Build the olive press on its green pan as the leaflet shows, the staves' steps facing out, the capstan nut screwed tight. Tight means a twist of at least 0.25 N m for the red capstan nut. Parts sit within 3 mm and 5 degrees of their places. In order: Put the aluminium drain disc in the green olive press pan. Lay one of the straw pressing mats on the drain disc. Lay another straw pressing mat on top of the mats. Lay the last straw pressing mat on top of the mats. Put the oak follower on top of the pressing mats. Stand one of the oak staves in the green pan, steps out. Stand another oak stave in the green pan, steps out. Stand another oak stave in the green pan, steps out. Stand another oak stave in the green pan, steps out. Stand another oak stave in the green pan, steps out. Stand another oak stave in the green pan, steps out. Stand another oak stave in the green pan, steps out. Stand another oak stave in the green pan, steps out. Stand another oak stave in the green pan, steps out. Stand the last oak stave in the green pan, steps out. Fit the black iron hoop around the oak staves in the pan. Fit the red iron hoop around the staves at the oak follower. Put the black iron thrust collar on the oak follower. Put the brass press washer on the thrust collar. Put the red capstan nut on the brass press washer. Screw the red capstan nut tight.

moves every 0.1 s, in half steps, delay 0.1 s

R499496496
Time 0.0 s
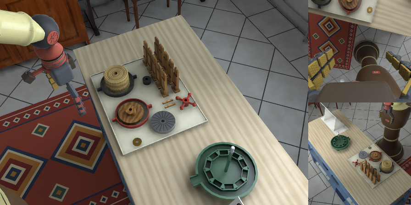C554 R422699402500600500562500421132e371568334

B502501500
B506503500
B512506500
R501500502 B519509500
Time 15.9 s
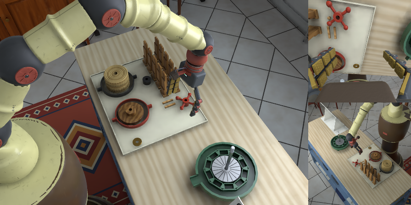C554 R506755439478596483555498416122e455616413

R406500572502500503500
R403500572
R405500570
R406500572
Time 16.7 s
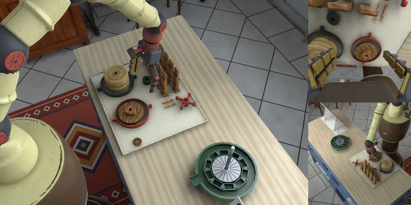C554 R468755469477596483555498417122e435612431

R406500572
R408502571
R418508564
R432514553
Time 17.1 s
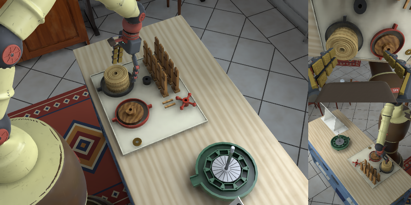C554 R447756485478596483555498417122e425613439

R456522534
R478524517
R493516504
hold
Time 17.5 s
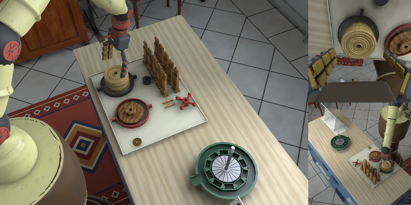C554 R441761490477596483555499416122e422616443

hold
hold
hold
hold
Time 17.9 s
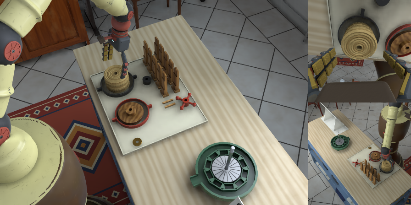C554 R441761490477596484555499416122e422616442

R498500501
hold
R498500501
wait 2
R498510501
R499522503
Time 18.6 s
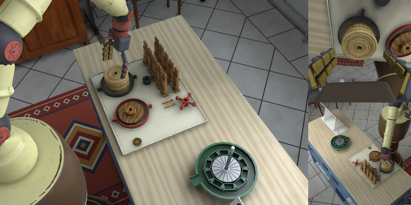C554 R442761490477596484555499416122e423617443

R499536503
R499538503500502500474
R497532499
R498520501
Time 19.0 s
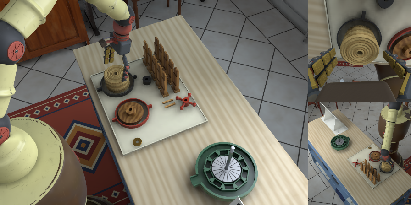C554 R442769490476596484554499416122e424622445

hold
hold
hold
hold
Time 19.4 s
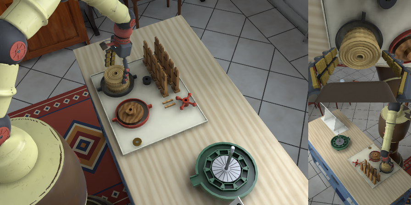C554 R442770491476596484554499416109e424623445

R497500499
hold
hold
R497482499
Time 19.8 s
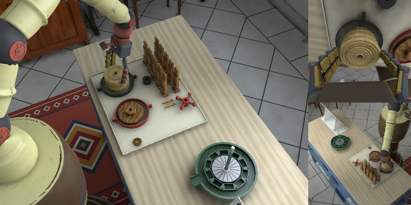C554 R442770491476596484554500416106e424623445

R501460494
R517434482
R534424461
R554430440
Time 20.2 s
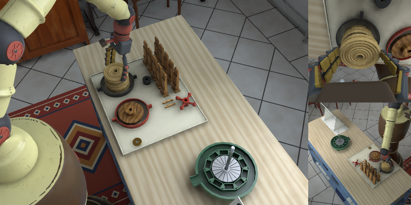C554 R446759486477596485554500416106e425614439

R568444428498502501500
R575458421
R575464418497502499500
R575470418
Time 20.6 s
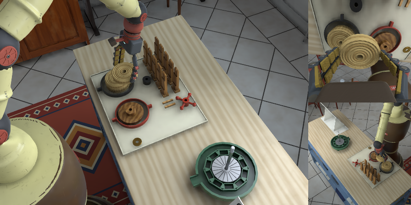C554 R459750473476596485553501415106e431606428

R575472418499502498500
R576474416
R578474415497502499500
R578476415497502499500
